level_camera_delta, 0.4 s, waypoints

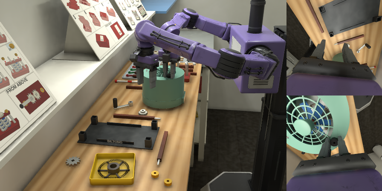R 108 526 1397, 0 100 0, 89 0 -46, 26. L -2 472 1168, 0 100 0, -75 0 66, 55. Base. Camera 704, -1 41 91, 100 3 0

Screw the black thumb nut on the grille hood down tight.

R500499500500509500474 L500500500 B500500500
